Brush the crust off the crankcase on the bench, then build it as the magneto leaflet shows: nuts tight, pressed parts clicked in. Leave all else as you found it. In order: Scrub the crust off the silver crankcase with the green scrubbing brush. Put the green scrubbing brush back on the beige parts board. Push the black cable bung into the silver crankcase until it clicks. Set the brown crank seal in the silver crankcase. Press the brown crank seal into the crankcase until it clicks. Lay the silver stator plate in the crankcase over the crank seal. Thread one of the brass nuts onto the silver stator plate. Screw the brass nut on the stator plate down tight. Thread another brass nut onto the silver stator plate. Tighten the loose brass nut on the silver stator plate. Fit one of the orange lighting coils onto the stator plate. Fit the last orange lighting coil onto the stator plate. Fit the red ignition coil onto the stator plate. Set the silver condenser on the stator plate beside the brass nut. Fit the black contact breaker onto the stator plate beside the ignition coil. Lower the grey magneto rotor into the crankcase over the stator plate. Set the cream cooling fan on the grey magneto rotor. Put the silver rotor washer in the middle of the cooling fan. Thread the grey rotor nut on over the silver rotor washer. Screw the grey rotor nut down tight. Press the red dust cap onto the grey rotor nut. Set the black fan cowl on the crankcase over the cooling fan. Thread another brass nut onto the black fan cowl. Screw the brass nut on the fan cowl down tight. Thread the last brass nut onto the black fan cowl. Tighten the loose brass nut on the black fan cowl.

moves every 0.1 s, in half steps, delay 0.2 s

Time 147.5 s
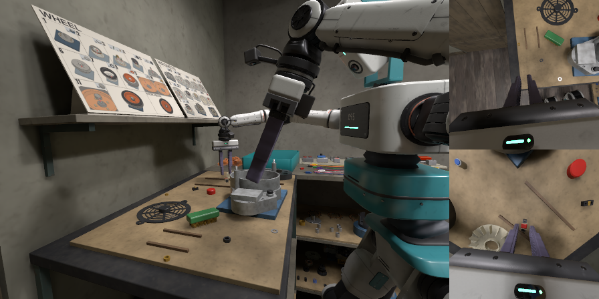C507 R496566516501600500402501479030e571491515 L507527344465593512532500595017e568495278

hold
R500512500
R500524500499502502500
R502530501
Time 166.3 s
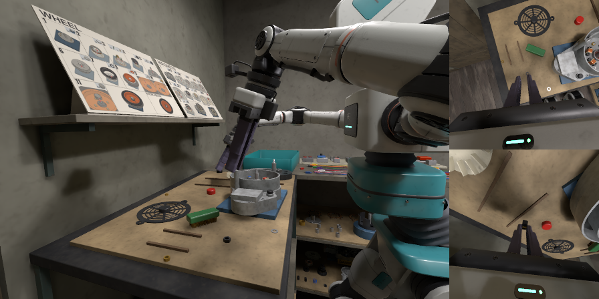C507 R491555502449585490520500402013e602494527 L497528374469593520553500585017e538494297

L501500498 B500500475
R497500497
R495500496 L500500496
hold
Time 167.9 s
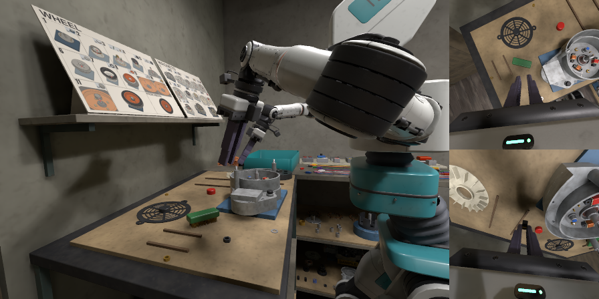C507 R514545485448585502496500400013e610481525 L495528388471593523562500579017e530494305

R534482410498512499500
R533498419500508500500
R525528441499504502500
R514552465
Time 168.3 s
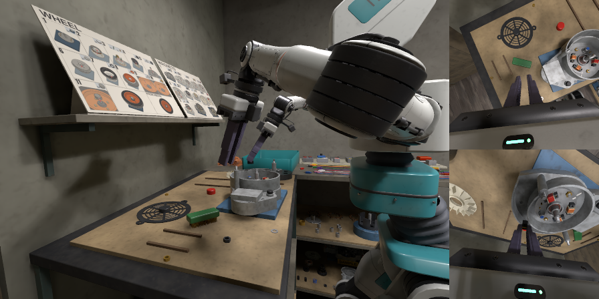C507 R522540465448585507487500401013e603474517 L495528388471593523562500579017e530494305

R506552485498502499500
R501536496
R500518500
hold
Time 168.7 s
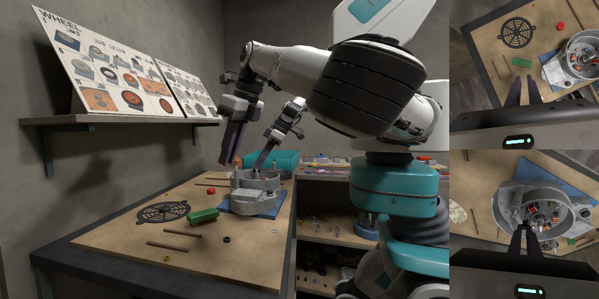C507 R525549458448585508485500401013e598478515 L495528388471593523562500579017e530494305

hold
hold
R500508500
R502518501
R502522501e496506499
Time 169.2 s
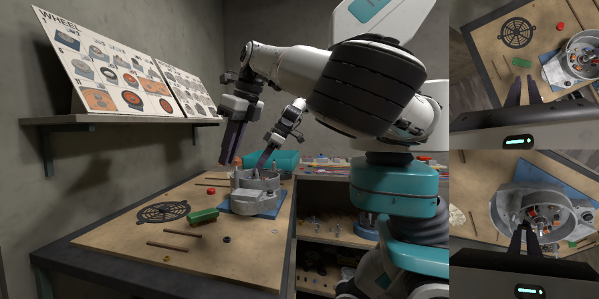C507 R525551458448585508485500401013e598478515 L495527388471593523562500579017e530494305

R499522502e496504499
R500518500
R500516500
R500510500
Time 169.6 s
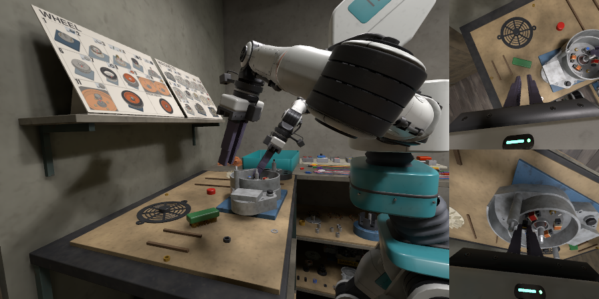C507 R525556458448585508485500401013e597480515 L495527388471593523562500579017e530494305

hold
hold
R500500500500500500500
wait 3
R500500500500500500510
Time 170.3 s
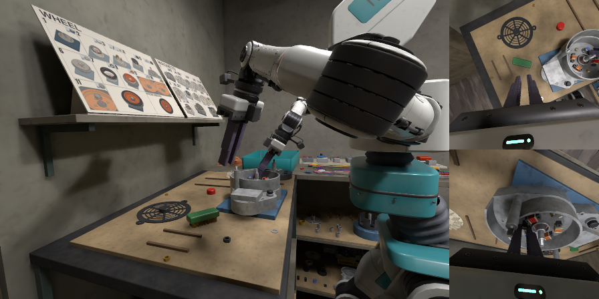C507 R525556458447585508485500401013e597480515 L495528388471593523562500579017e530494305

R500500500500500500505
hold
hold
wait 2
R500496500
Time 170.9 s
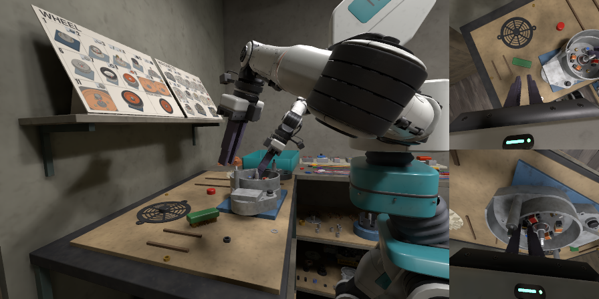C507 R525556458447585508485500401018e597480515 L495527388471593523562500579017e530494305

R500482500
R504464506498502499500
R513446522495506496500
R524444543492514493500
R537468570485524490500
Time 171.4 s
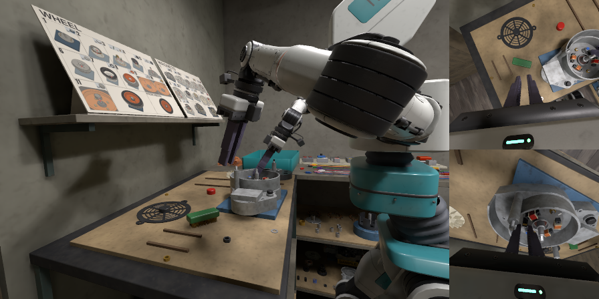C507 R526549460448585508483499402018e601477517 L495528388471593523562500579017e530494305

R549494589480532486540e574508552
R553508595479540483500e576512548
R553512595477546481500e569516539
R555514596479550477500e564518533
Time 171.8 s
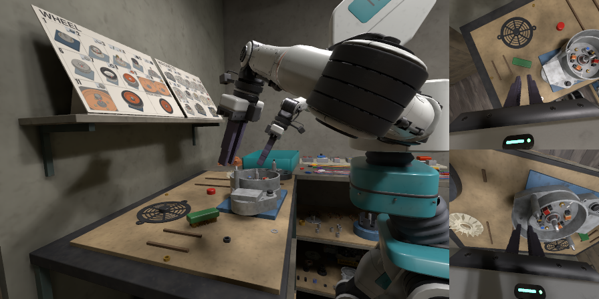C507 R535545475457590506464489407018e616478527 L495527388471593523562500579017e530494305

R555516596479552477500e560518527
R556514594481554476500e552514520
R556512594486556475500
R555512596490554477500
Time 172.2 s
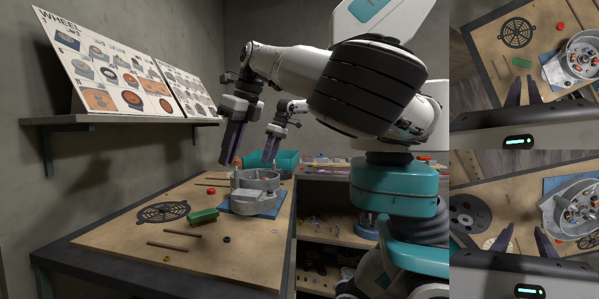C507 R547548496474597503430484431058e630482534 L495527388471593523562500579017e530494305

R555512596491550479500
R555512596493544480500
R548518587496536483500
R537534566499524487500
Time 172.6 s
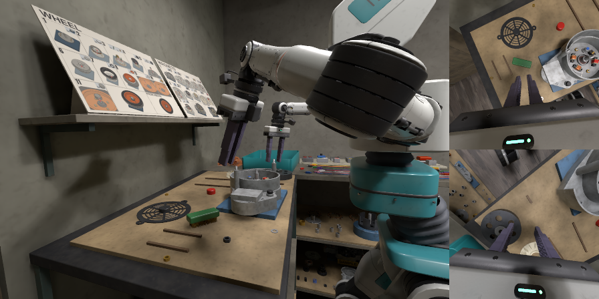C507 R560551517492600501407492465058e639485536 L495527388471593523562500579017e530494305

R524542543501514492500e509512504
R511538521501508496500e506506502
R504528506
R500514500
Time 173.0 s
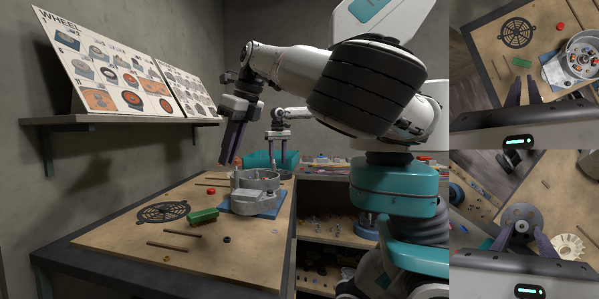C507 R567558530500600499402500482058e642488537 L495527388471593523562500579017e530494305

hold
hold
R500512500
R501524498
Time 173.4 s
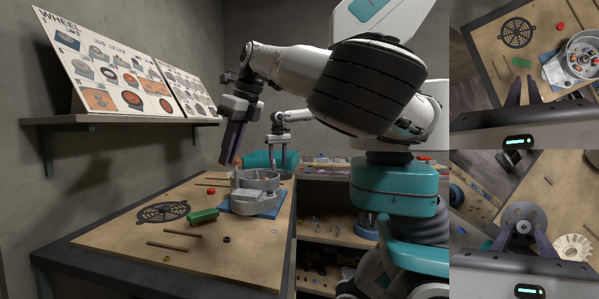C507 R567561530500600500402500482058e642489537 L495528388471593523562500579017e530494305

R501530498
R500528500
R500516500
R500506500
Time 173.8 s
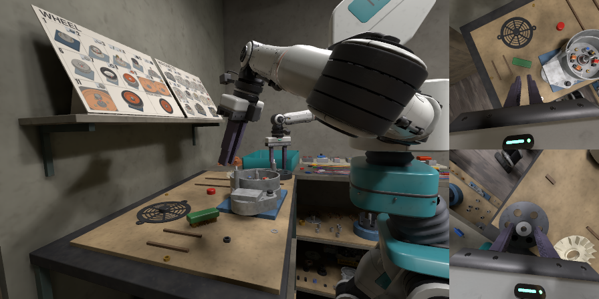C507 R567566530501600500402500482058e641491537 L495528388471593523562500579017e530494305

hold
hold
R500500500500500500460
R500500500500500500460
R500500500500500500460
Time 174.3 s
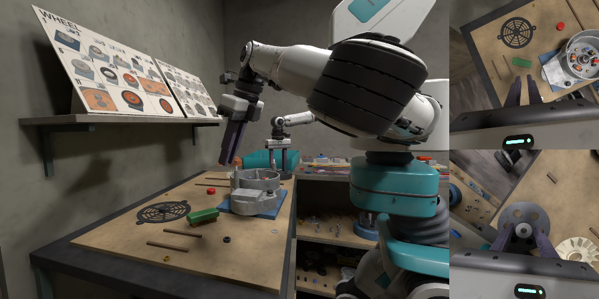C507 R567567530500600500402500482058e641491537 L495528388471593523562500579017e530494305

R500500500500500500460
R498500499499500502490
R498500499499500502490
R498498499502500501490
R498488499
R498472499
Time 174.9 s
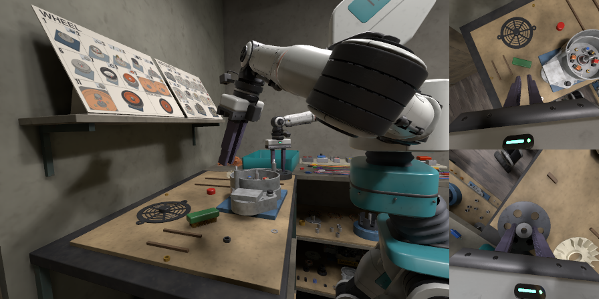C507 R568567530500600500402500482043e641491537 L495527388471593523562500579017e530494305

R498442499
R495410496499500502500
R490380486501496503500
R487380473501494503500e487454489
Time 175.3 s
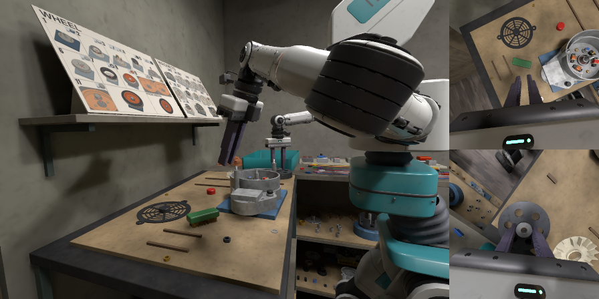C507 R567559530501600500402501482043e642488537 L495527388471593523562500579017e530494305

R477396455501490503500e473454486
R470414437500486500500e461460483
R463432424500482500500e450464479
R457448415501480503500e445464475
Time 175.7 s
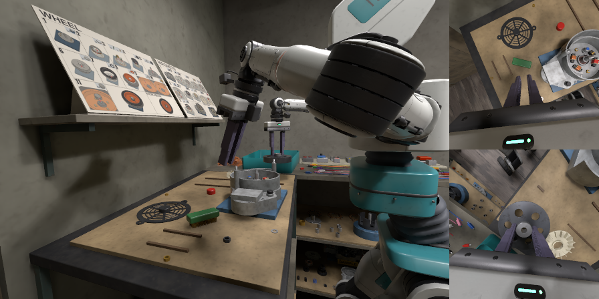C507 R564540523500600500403500476043e636480534 L495527388471593523562500579017e530494305

R458460409500478500500e440470473
R456464408500476500500e437470468
R456468408500476500500e437474463
R454468407499476502500e437478459
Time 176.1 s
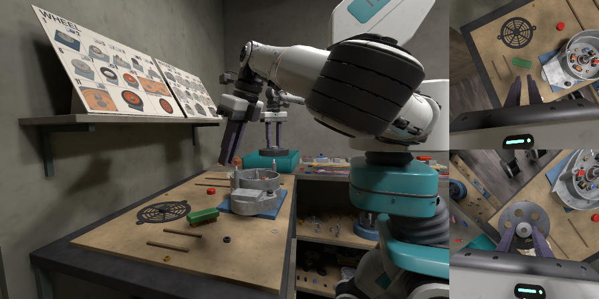C507 R553530502501600500409501459043e622473528 L495527388471593523562500579017e530494305

R456468408499474502500e436478454
R456468408499474502500e436478448
R456468408502476501500e439480442
R457468406502478501500e439482436
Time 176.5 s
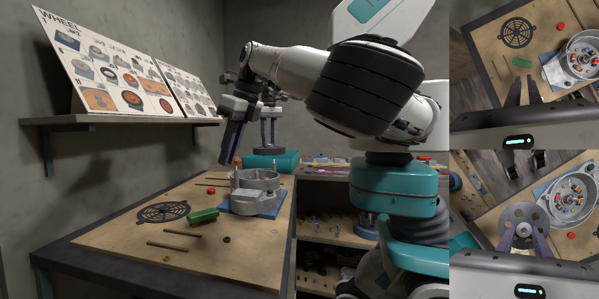C507 R543526482501600500419500442043e607469518 L494527388471593523562500579017e530494305

R457468406499478502500e442484433
R456472408499480502500e449490431
R457486415499484502500e452494430
R462504421499486502500e457502434
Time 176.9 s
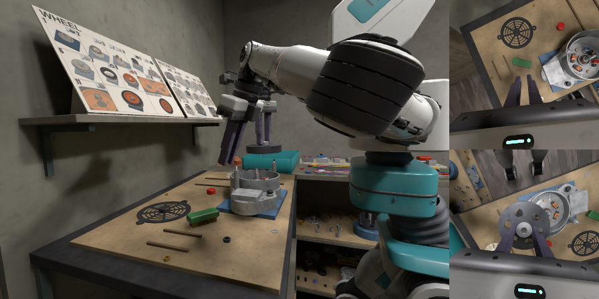C507 R534522464501600500429500430043e593466503 L494528388471593523562500579017e530494305

R472528438500490500500e465514452
R482550459500494500500e473524475
R490556481e483524494
R497550492e492522503
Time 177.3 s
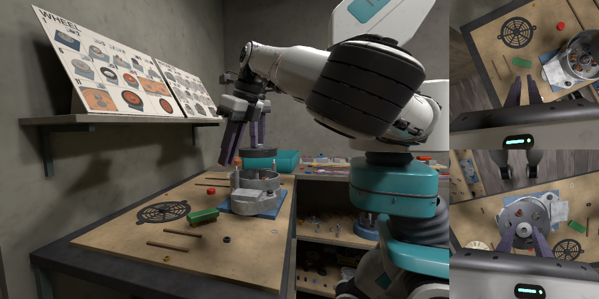C507 R526527448501600500436500423043e585470492 L494528388471593523562500579017e530494305

R501532498e496514505
R503514499e499506504
R501500503e501500503
Re502498501
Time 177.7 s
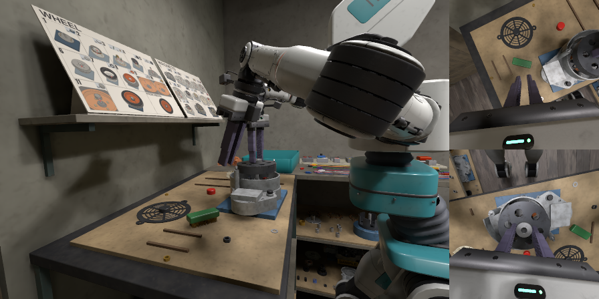C507 R525539446500600500436500423043e583474493 L494528388471593523562500579017e530494305

hold
hold
hold
hold
R503486499
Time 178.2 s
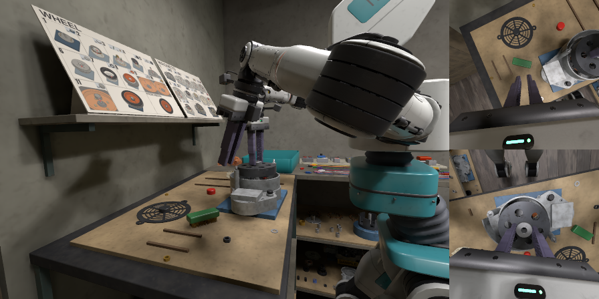C507 R525540446500600500436500423043e583474493 L494528388471593523562500579017e530494305

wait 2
R503488499
hold
R503490499
R503498499
R503508499
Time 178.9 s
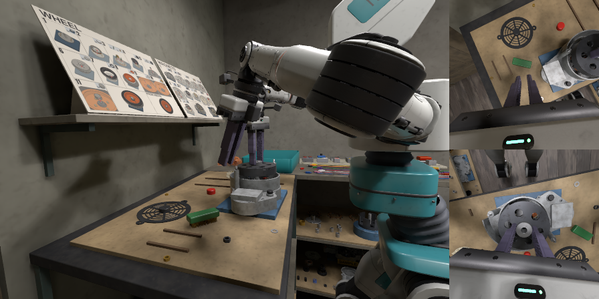C507 R525539446500600500436500423043e583474493 L494528388471593523562500579017e530494305

R504514500
R504514500
R503514499
R503512499
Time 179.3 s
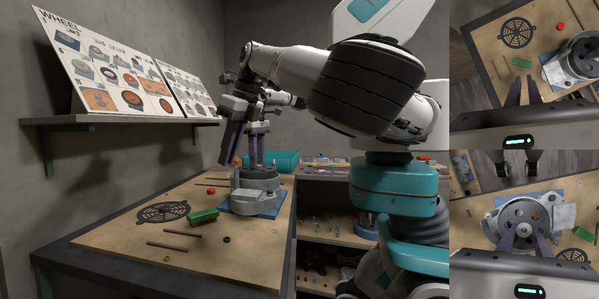C507 R525545446500600500436500423043e583476494 L494528388471593523562500579017e530494305

R503512499
R503510499
R503508499
R503504499
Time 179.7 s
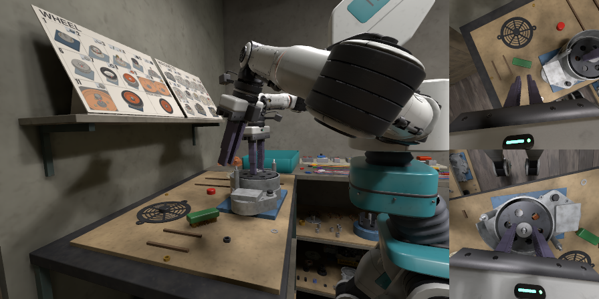C507 R525550446500600500436500423043e582479495 L494528388471593523562500579017e530494305

R503502499
R503502499500500500500
hold
hold
R503492499
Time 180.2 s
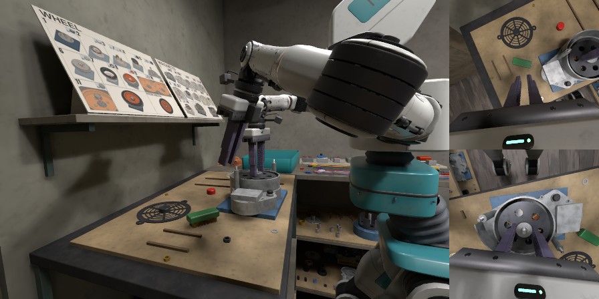C507 R525550446500600500436500423043e582479495 L495528388471593523562500579017e530494305

R503482499
R503468499
R503452499
R503452499
R501462498
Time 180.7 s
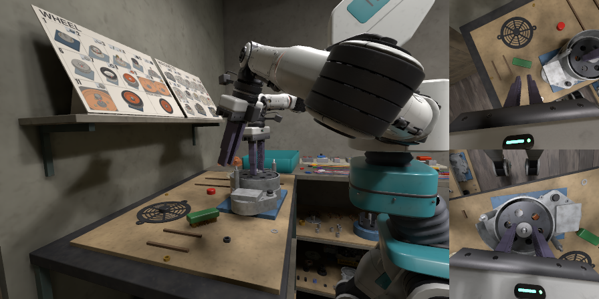C507 R525547446500600500436500423043e583477495 L494528388471593523562500579017e530494305

R503476499
hold
R500488500
hold
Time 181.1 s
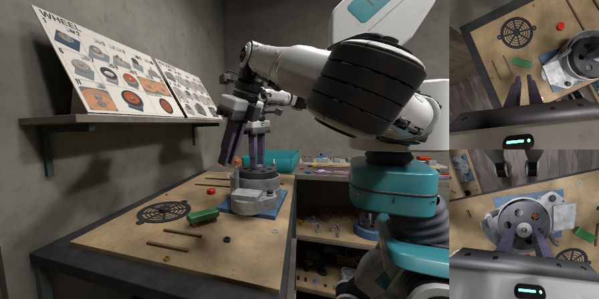C507 R526543446500600500436500423043e583476494 L494528388471593523562500579017e530494305

hold
R501496498
R500502500
R500508500
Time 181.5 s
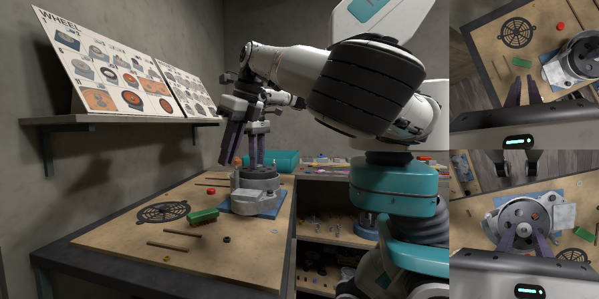C507 R525544446500600500436500423043e583476494 L495528388471593523562500579017e530494305

R500510500
R501510498
R501508498
R501506498
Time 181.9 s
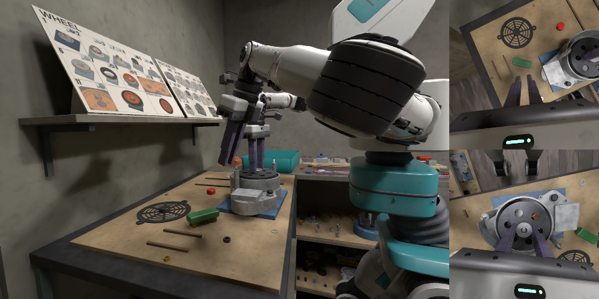C507 R525549446500600500436500423043e582478495 L494528388471593523562500579017e530494305

R501504498
hold
hold
R501498498
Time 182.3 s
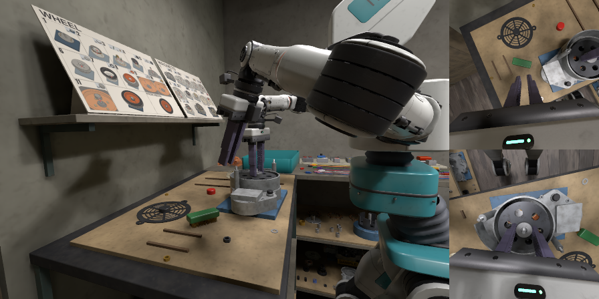C507 R525550446500600500436500423043e582479495 L495528388471593523562500579017e530494305

hold
R500490500
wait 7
R500488500500500500510
R500500500500500500509
hold
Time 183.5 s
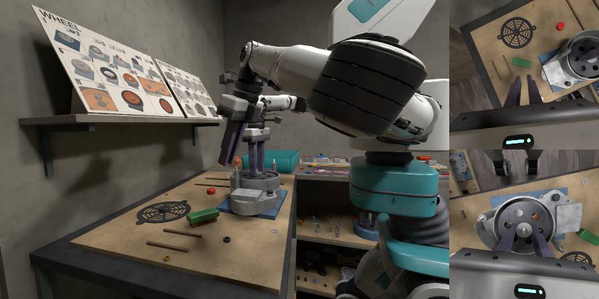C507 R525550446500600500436500423043e582479495 L495528388471593523562500579017e530494305

hold
hold
R503496499
R503484499
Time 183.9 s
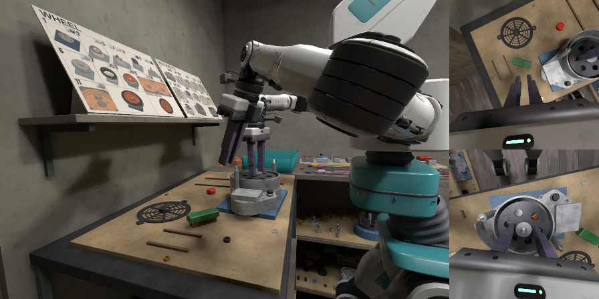C507 R525550446500600500436500423052e582479495 L495528388471593523562500579017e530494305

R500464511502500501500
R499446525502502501500
R496454550502504501500
R493478574504506501500
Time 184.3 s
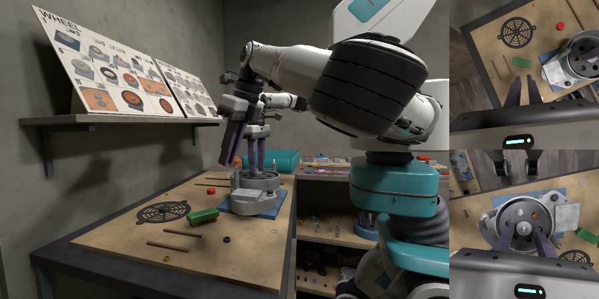C507 R525542449499600501435500424052e584475495 L495528388471593523562500579017e530494305

R490502595506510502500
R489514601507512503510
R489520601507514505500
R489520601509514505500
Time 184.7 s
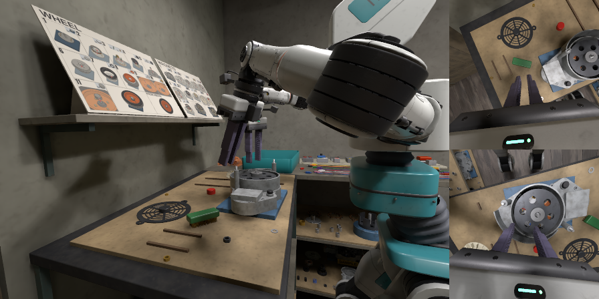C507 R523541465498600504431501428052e589475503 L495528388471593523562500579017e530494305

R490522603509516505500
R489520603509516505500
R489520603509516505500
R489520603510516506500
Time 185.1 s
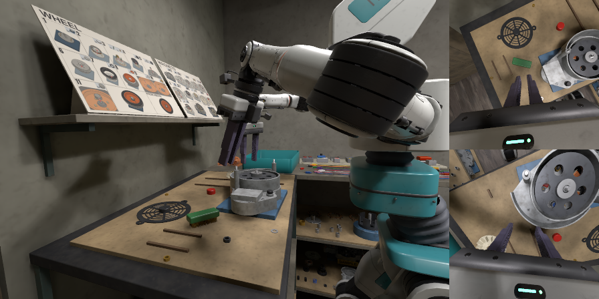C507 R521545488495599510423503436062e594478511 L495528388471593523562500579017e530494305

R489520603510516508500
R489520601508516507500
R490520603508516507500
R489518601508514507500
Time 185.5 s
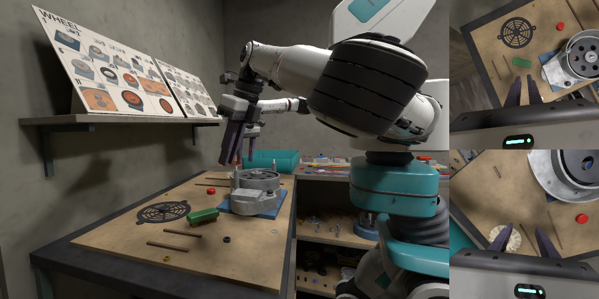C507 R519550510492598517416503446062e598482516 L495528388471593523562500579017e530494305

R489520601506512507500
R488520598506510507500
R491530584507508505500
R492544559505506504500
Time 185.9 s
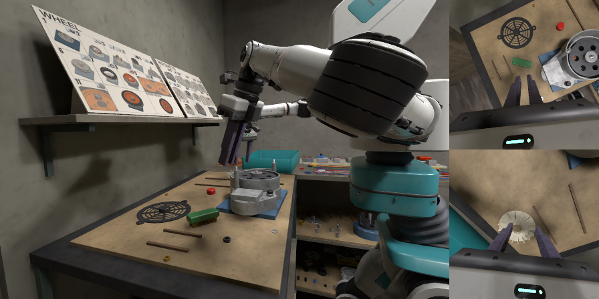C507 R517554533490597522411501455062e599486519 L495528388471593523562500579017e530494305

R496546533
R498534512
R499518502
hold
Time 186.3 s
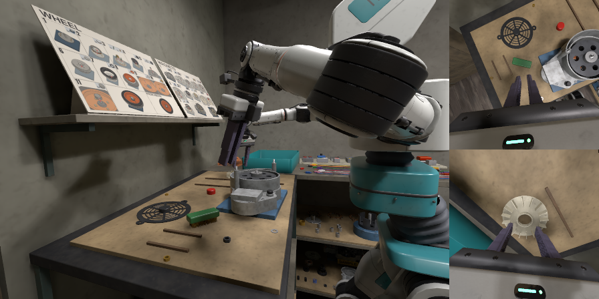C507 R516564544489596525409500459062e598492519 L495528388471593523562500579017e530494305

R500502500
hold
hold
hold
hold
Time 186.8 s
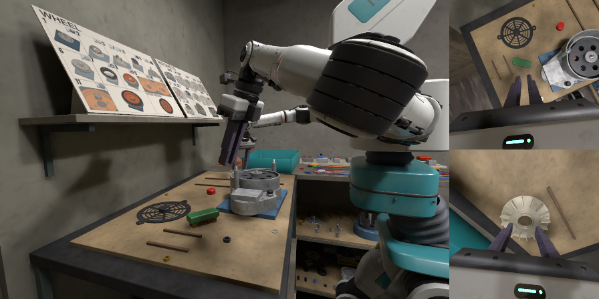C507 R516565544488596525409500459062e598492519 L495528388471593523562500579017e530494305

R498500499
hold
R498502499
hold
R500500500
R500502500
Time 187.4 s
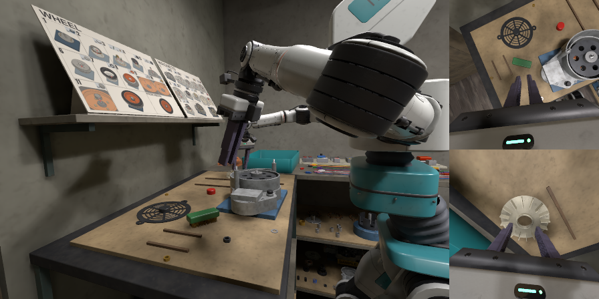C507 R515565544488596525409500459062e598492519 L495528388471593523562500579017e530494305

R500510500
R500518500
R500526500
R498528499
R498526499
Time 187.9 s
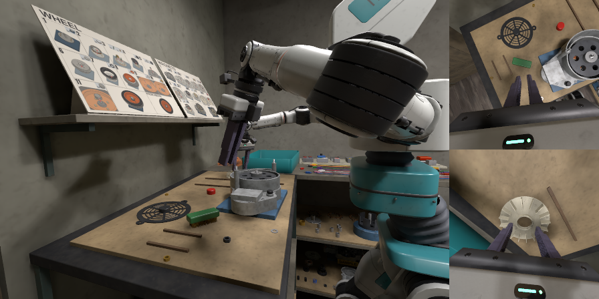C507 R515568544488596525409500459062e597494519 L495528388471593523562500579017e530494305

R500520500
R500510500
R500504500
hold
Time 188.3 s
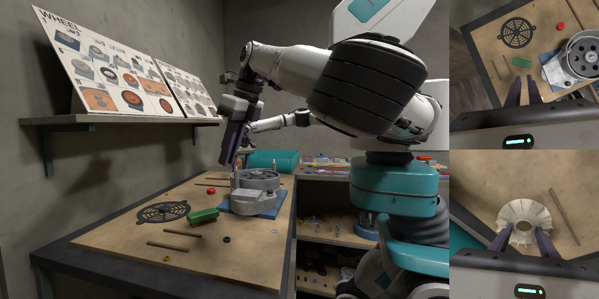C507 R515573544488596525409500459062e597496519 L495528388471593523562500579017e530494305

R500500500500500500489
hold
hold
hold
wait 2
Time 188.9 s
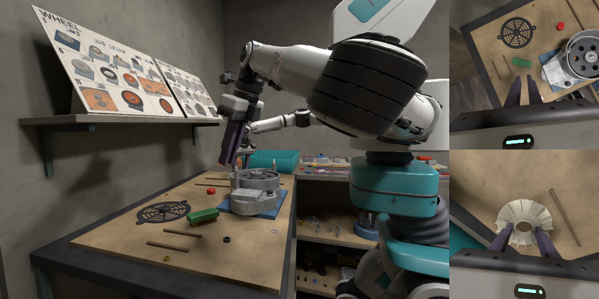C507 R515573544488596525409500459054e597496519 L495528388471593523562500579017e530494305

R500496500
R500480500
R501458498
R502430488500498500500e504458500
R502410473498494499500
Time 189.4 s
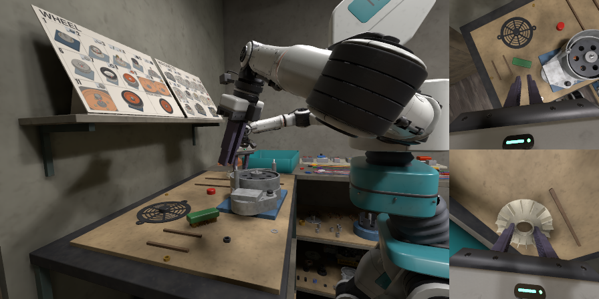C507 R515570544488596525409500459053e597494519 L495528388471593523562500579017e530494305

R505412448499488497500
R509426426499480497500
R510446407499474497500
R510464397497472497500
